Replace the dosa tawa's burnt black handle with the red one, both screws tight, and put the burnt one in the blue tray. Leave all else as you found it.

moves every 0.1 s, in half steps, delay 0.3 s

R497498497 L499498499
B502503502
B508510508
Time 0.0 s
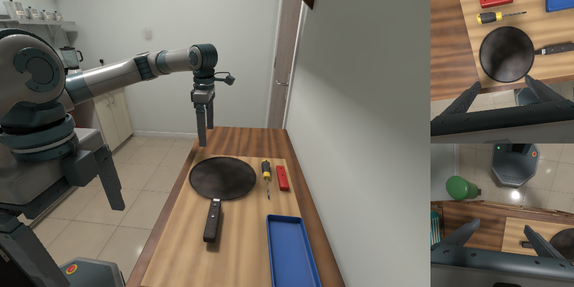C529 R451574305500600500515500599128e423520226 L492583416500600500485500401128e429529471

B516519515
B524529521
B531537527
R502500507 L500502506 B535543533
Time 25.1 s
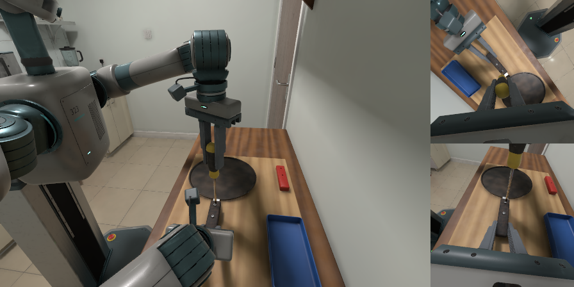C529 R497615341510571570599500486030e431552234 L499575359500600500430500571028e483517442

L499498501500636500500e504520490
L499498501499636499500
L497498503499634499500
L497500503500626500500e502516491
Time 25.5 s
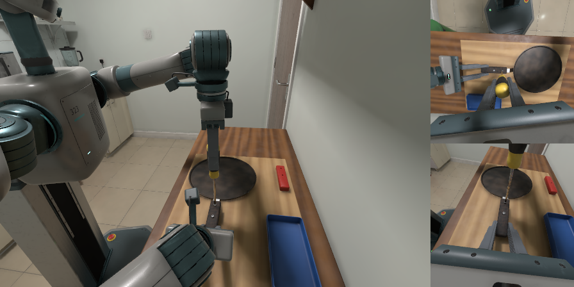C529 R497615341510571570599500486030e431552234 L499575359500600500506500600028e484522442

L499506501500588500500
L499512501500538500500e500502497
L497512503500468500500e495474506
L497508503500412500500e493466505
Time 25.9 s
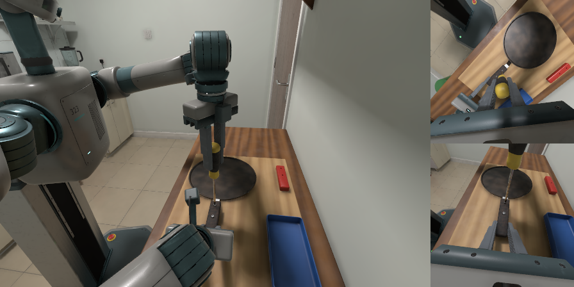C529 R497615341510571570599500486030e431552234 L499575359500600500576500566028e485525442

L497508503500378500500e494472500
L496508502500366500500e496480499
L496508502501362501500e494482497
L496508502501362501500e494482497
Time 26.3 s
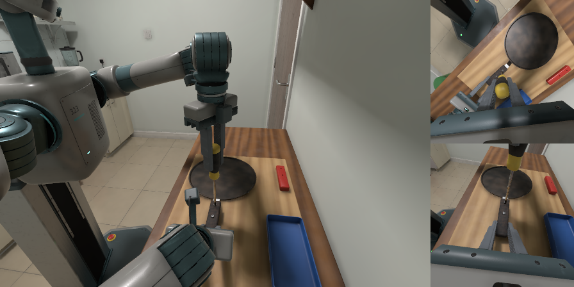C529 R497615341510571570599500486030e431552234 L499576359500600499560501580028e484521442

L496508502500362503500e494482495
L496508502499364501500e494480497
L494508500499366501500e494482495
L494508500499370501500e497490494
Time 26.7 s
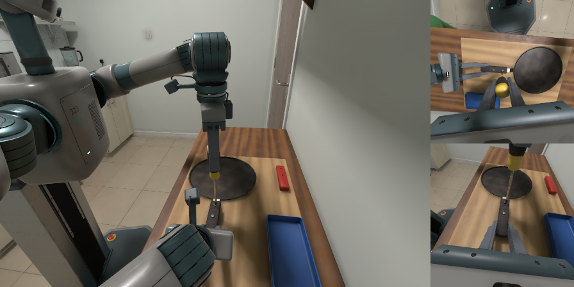C529 R497615341510571570599500486030e431552234 L500576359501600500481500598028e483517443

L496508499499370501500e498496493
L496508499499368501500e497494494
L496508499497364503500e494484495
L496508499497362503500
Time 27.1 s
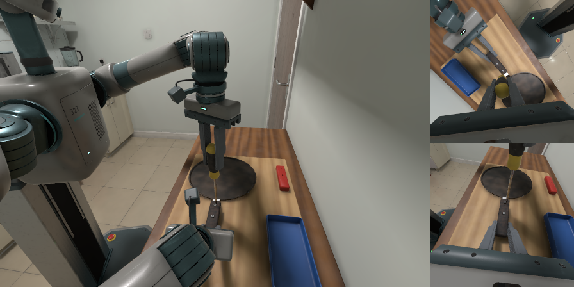C529 R497615341510571570599500486030e431552234 L499576359501600500416501554028e481512443

L496508499497362500500
L496508499497362500500e491478492
L496508499497362500500e488474492
L497508497497362500500e487472491
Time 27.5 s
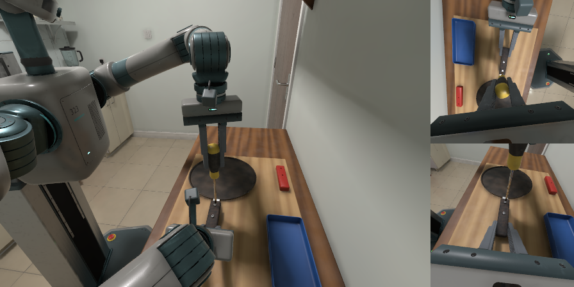C529 R497615341510571570599500486030e431552234 L500576359501600501403501475028e480508442

L497508497497362500500e487472491
L499508499497362500500e484470494
L499508499496362499500e483468492
L497508500496362499500e481468491
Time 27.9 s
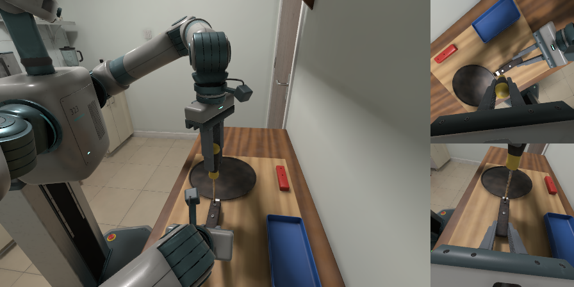C529 R497615341510571570599500486030e431552234 L499576359501600502454502411028e477502440

L497508500496362499500e480466487
L499508499497366497500e478466485
L499508499497400497500e485476487
Le494490492
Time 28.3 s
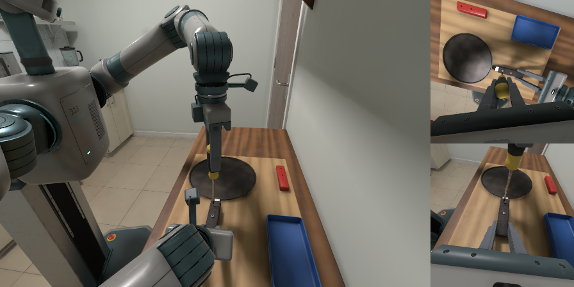C529 R497615341510571570599500486030e431552234 L499576359500600502536502407028e474495438

L500508500496480499500
hold
hold
L499498499
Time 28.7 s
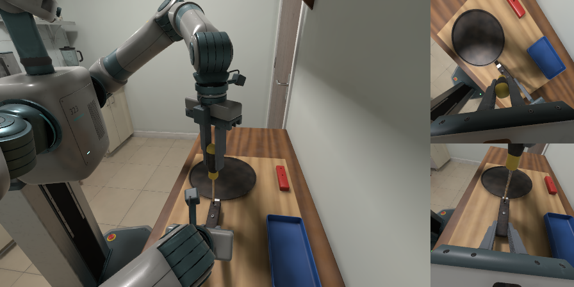C529 R497615341510571570599500486030e431552234 L499576359499600502578502437028e470490436

L499488499
L499478499
L497472503500506500500
L496478502500538500500
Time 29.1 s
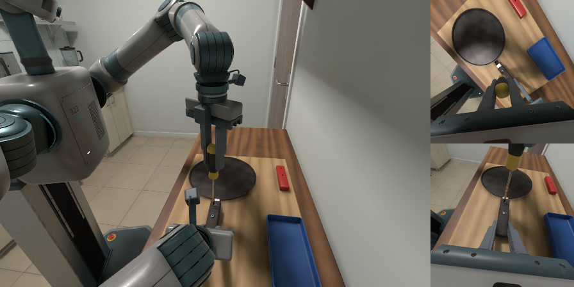C529 R497615341510571570599500486030e431552234 L500576359499600501579501438028e470490437

L496488502500574500500e514522502
L497496503500600500500e520532505
L497498503500610500500
L497498503500612500500
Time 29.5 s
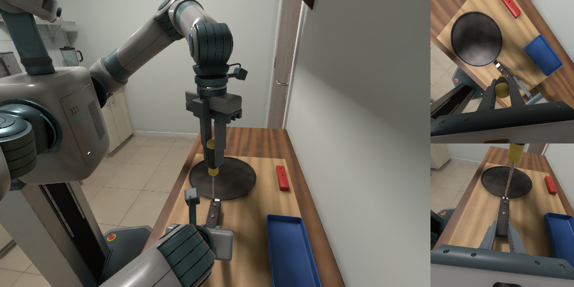C529 R497615341510571570599500486030e431552234 L499572359500600500570500429028e470489438

L499498501500606500500e519536503
L504494501500574500500
L508492500
L508492500
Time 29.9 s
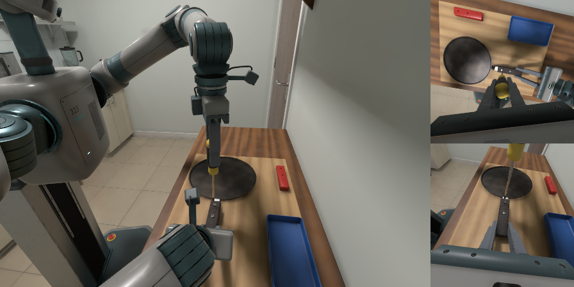C529 R497615341510571570599500486030e431552234 L499572359500600500511500401028e474495440

hold
hold
hold
hold
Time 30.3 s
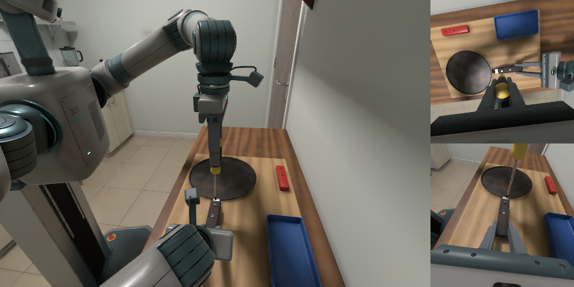C529 R497615341510571570599500486030e431552234 L501571359499600501487500401028e475498440

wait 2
L493502502
L489506503499508499500
L489506503499544499500
L493502502500582500500e513526501
L494500500500610500500
L496498499500620500500
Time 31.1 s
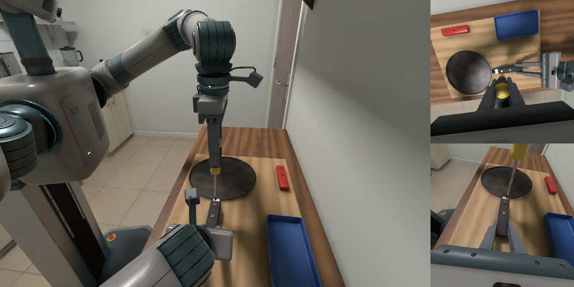C529 R497615341510571570599500486030e431552234 L501572359500600500486500401028e475498440

L494498500500622500500e514534499
L496498502500622500500
L494498503500622500500
L494498503500622500500e511530497
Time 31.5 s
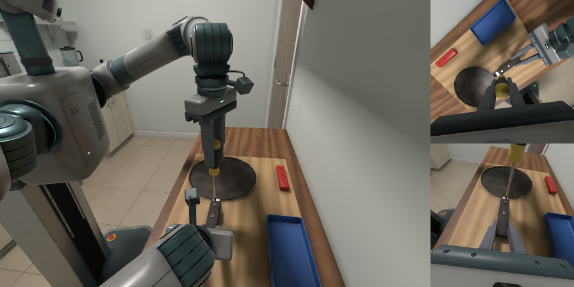C529 R497615341510571570599500486030e431552234 L500572359500600500433500426028e478503441

L494498503499622499500
L496496502499622499500
L494498503499622499500e510528498
L494498503500622500500
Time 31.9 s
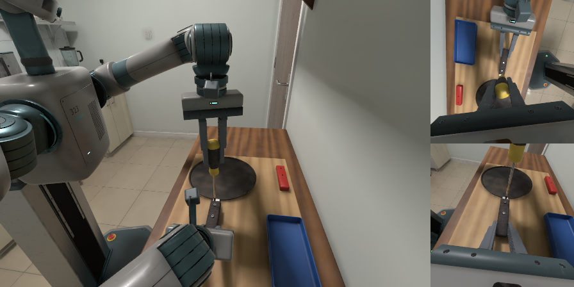C529 R497615341510571570599500486030e431552234 L499572359500600500400500492028e480509442

L494498503500622500500
L496498504500624500500e507524495
L497498503499624499500
L497498506499622499500
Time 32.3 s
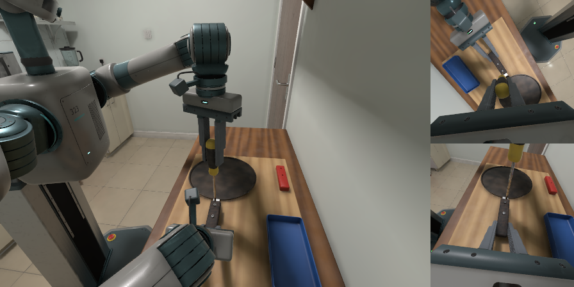C529 R497615341510571570599500486030e431552234 L499572359500600500422500562028e482513442

L497498506500622500500e505524494
L499498504500622500500
L499498504500622500500e504518490
L499498501499616499500
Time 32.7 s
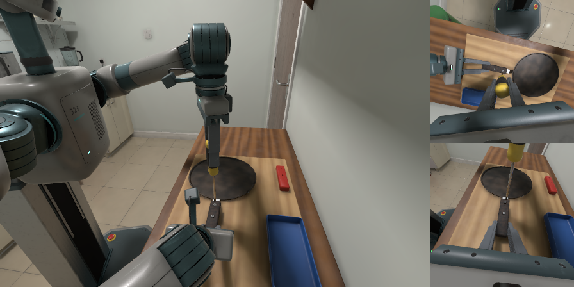C529 R497615341510571570599500486030e431552234 L499572359500600500487500599028e483518442

L499498504499580499500
L497498503500540500500
L497496503500512500500
hold
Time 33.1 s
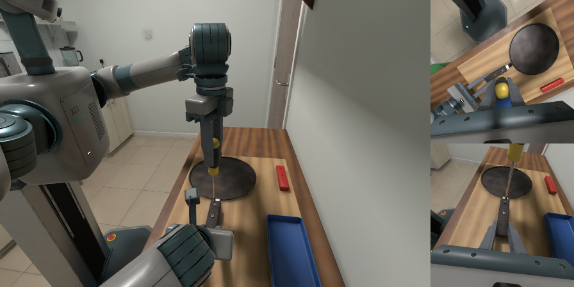C529 R497615341510571570599500486030e431552234 L499572360500600500558500582028e484521442

hold
hold
hold
L499506504
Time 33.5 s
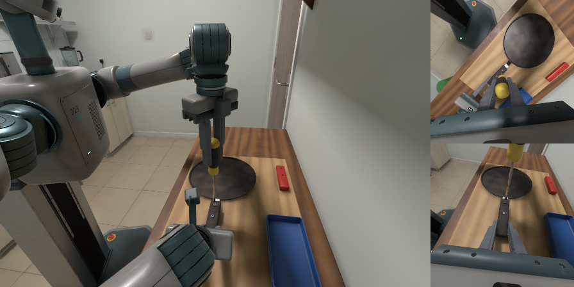C529 R497615341510571570599500486030e431552234 L499572360500600500571500570028e484522442

L497512506
L497518506
L497516503
L499514501
L499512501500494500500
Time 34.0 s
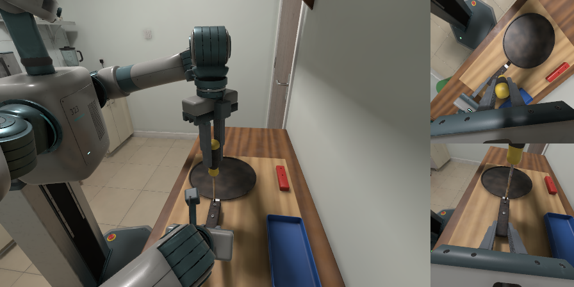C529 R497615341510571570599500486030e431552234 L499574360500600500571500570028e484523442

L496506502500454500500e499494499
L494504500499410499500
L496502499499378499500
L496502499500368500500e496484499
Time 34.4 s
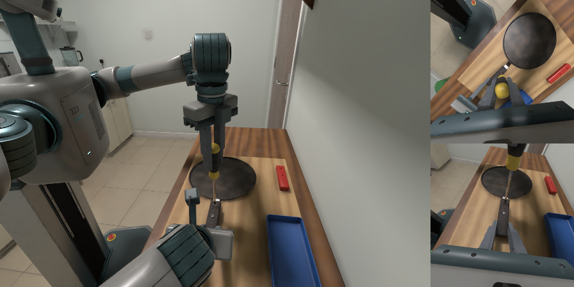C529 R497615341510571570599500486030e431552234 L499576360500600500569500572028e485524443

L497502497500364500500
L497502497500364500500
L499502499499364499500e496482496
L499502499499364499500
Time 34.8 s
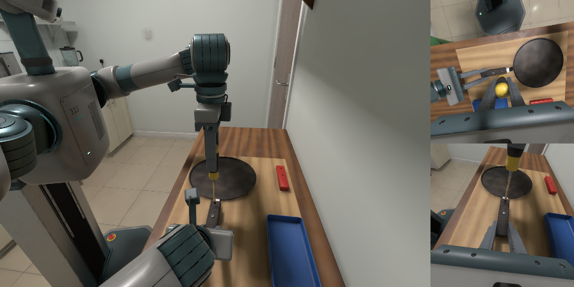C529 R497615341510571570599500486030e431552234 L499576360500600500504500600028e484522443

L499502499499364499500e494476495
L501502499500364500500
L501502499500364500500e491472492
L503502500500364500500
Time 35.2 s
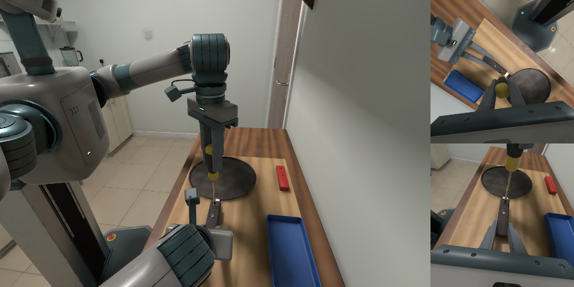C529 R497615341510571570599500486030e431552234 L499576359500600500429500570028e483518443

L501502501501364499500
L501502501501364499500e490474493
L500502503501364499500
L500502503501364499500e487468494
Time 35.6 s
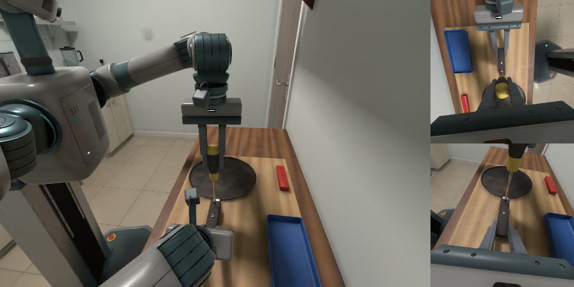C529 R497615341510571570599500486030e431552234 L499576359499600500400499494028e482513442

L499502504501364499500
L500502506501364499500e485466492
L499502504500364500500
L497502506500364500500e483464489
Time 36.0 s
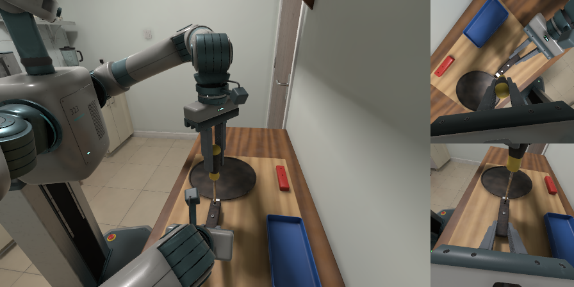C529 R497615341510571570599500486030e431552234 L500576359500600500438500422028e480508442

L497502506500364500500
L496502504500364500500
L496502504500364500500e478460483
L496502504500372500500
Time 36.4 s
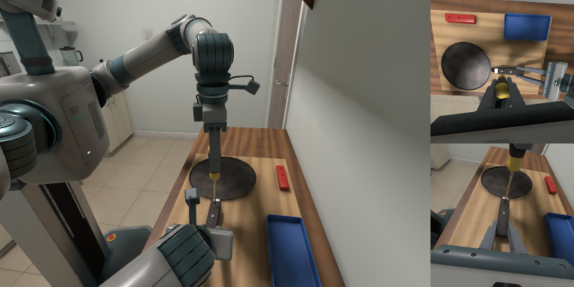C529 R497615341510571570599500486030e431552234 L500576360500600500516500401028e477501441

L494502503500410500500
L496502502500454500500
hold
hold
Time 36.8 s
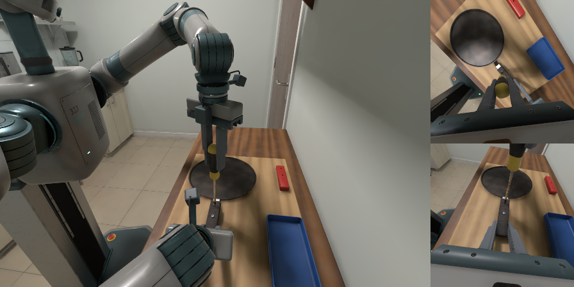C529 R497615341510571570599500486030e431552234 L500576360500600500582500443028e473493440

hold
L497494503
L497486503500508500500
L499484501500546500500
L497488500500592500500e516528504
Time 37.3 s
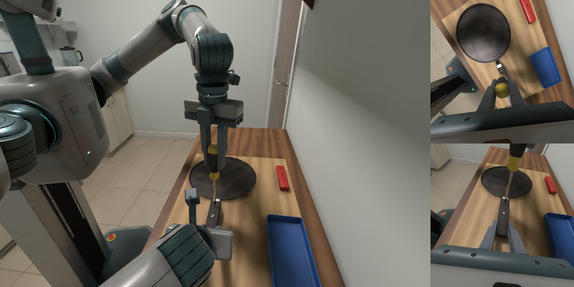C529 R497615341510571570599500486030e431552234 L500576360500600500589500454028e472492439

L499496499500622500500e522540506
L499498499500632500500
L499498499500634500500e523546505
L497498500500634500500
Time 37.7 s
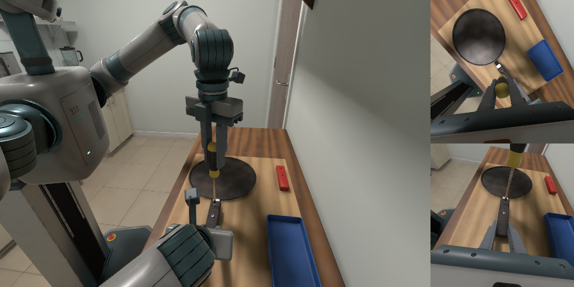C529 R497615341510571570599500486030e431552234 L500575360500600500575500433028e473493440

L496498499500636500500e518540501
L496498499500636500500
L494498500500636500500e514536499
L494498500500634500500
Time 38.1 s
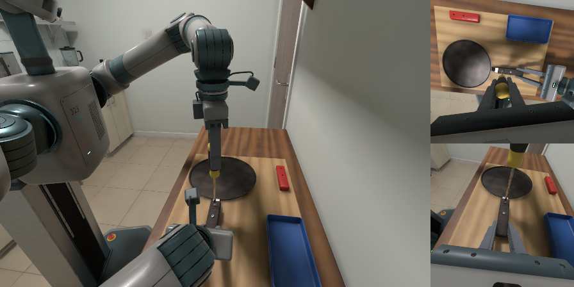C529 R497615341510571570599500486030e431552234 L500575359500600500502500400028e477501441

L494498500500634500500
L494498500500634500500e511534499
L494498503499636499500
L494498503499636499500e508526500
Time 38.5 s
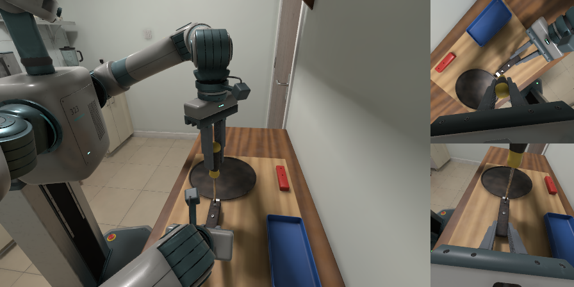C529 R497615341510571570599500486030e431552234 L500575359500600500427500432028e480507442

L494500503500636500500
L494498503500634500500
L496498504500634500500e508528497
L496498504499634499500
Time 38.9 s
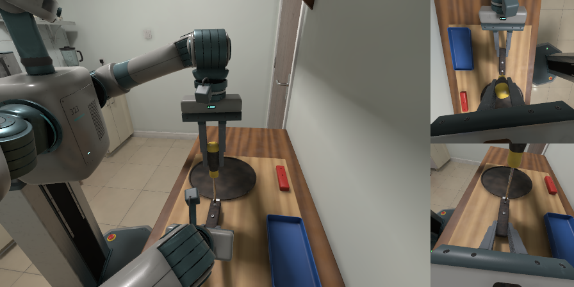C529 R497615341510571570599500486030e431552234 L499575359500600500400500509028e482513443

L497498506499636499500
L497498506499636499500e506524497
L497498506500634500500
L499498504500634500500
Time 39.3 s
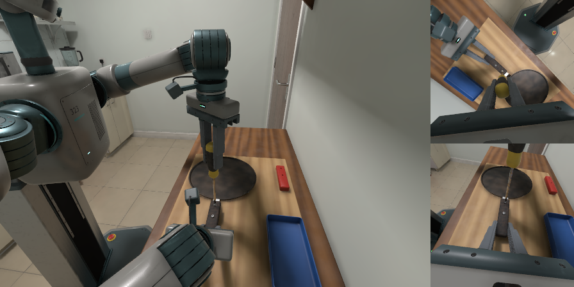C529 R497615341510571570599500486030e431552234 L499575359500600500440500580028e483518443

L499498504500634500500e504520493
L499498504499628499500
L499506504499590499500
L497512503500538500500
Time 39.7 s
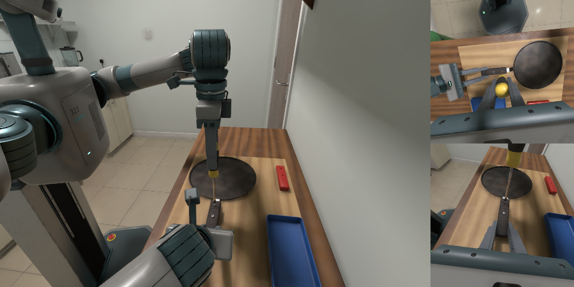C529 R497615341510571570599500486030e431552234 L499575360500600500519500598028e484522443

L497512500500468500500
L496504499500412500500e498490496
L496504499500378500500
L496502499500366500500
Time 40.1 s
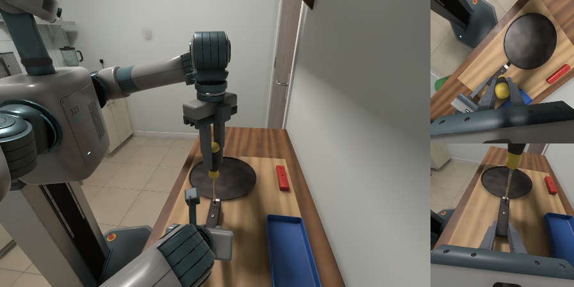C529 R497615341510571570599500486030e431552234 L499576360500600500570500572028e485525443

L496502499500364500500e496484499
L497502497500364500500
L499502499500362500500
L499502499500362500500e494480497
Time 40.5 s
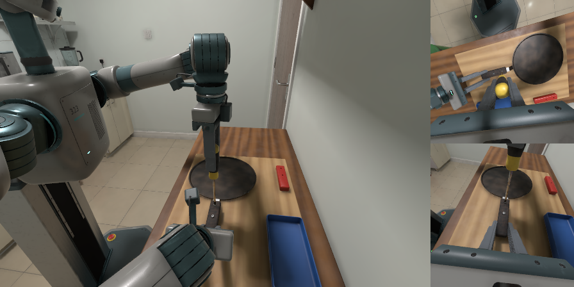C529 R497615341510571570599500486030e431552234 L499576360500600500515500599028e484523443

L499502499500362500500
L499502499499364499500
L500502500500364500500e493476496
L500502500500364500500
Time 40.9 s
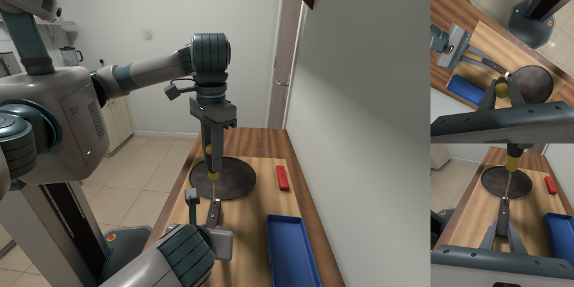C529 R497615341510571570599500486030e431552234 L499576359500600500436500577028e483519443

L501502501500362500500
L501502501501362499500e490472493
L501502501500364500500
L500502503500364500500e488468492
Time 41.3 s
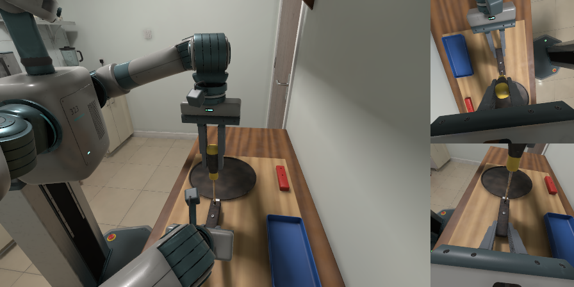C529 R497615341510571570599500486030e431552234 L499576359500600500400500504028e482514443

L500502503501364499500
L499502504501364499500
L499502504500362500500e485468492
L500502506500362500500
